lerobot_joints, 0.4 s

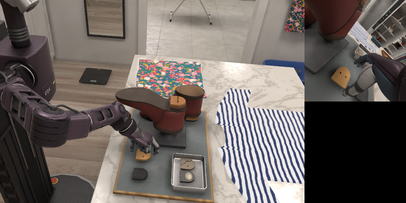R joints 107 46 -126 119 -133 57 -90, 506 -148 966, 1 0 -100, 100 1 1, 71, tips 13 -2 105, 20 81 106, 5 81 105, -9 34 55, -18 33 50. Torso joints 694. Base. Camera 585 -879 1752, -6 79 -61, 99 11 4
{"j1.pos": 107.0, "j2.pos": 46.3, "j3.pos": -125.5, "j4.pos": 118.6, "j5.pos": -132.8, "j6.pos": 56.8, "j7.pos": -90.3, "grip.pos": 88, "thumb_x.pos": 12.7, "thumb_y.pos": -2.1, "thumb_z.pos": 104.6, "index_x.pos": 20.3, "index_y.pos": 81.5, "index_z.pos": 105.5, "middle_x.pos": 5.1, "middle_y.pos": 81.4, "middle_z.pos": 105.4, "ring_x.pos": -8.6, "ring_y.pos": 33.8, "ring_z.pos": 55.4, "little_x.pos": -18.2, "little_y.pos": 32.8, "little_z.pos": 50.2, "t1.pos": 694.2, "forward.pos": 0.0, "left.pos": 0.0, "turn_left.pos": 0.0}

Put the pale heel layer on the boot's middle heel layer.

{"j1.pos": 106.5, "j2.pos": 46.8, "j3.pos": -125.4, "j4.pos": 121.2, "j5.pos": -134.2, "j6.pos": 58.4, "j7.pos": -88.4, "grip.pos": 88, "thumb_x.pos": 12.7, "thumb_y.pos": -2.7, "thumb_z.pos": 104.6, "index_x.pos": 20.3, "index_y.pos": 81.3, "index_z.pos": 105.5, "middle_x.pos": 5.1, "middle_y.pos": 81.2, "middle_z.pos": 105.4, "ring_x.pos": -8.6, "ring_y.pos": 33.9, "ring_z.pos": 55.5, "little_x.pos": -18.0, "little_y.pos": 32.7, "little_z.pos": 50.2, "t1.pos": 694.3, "forward.pos": 0.0, "left.pos": 0.0, "turn_left.pos": 0.0}
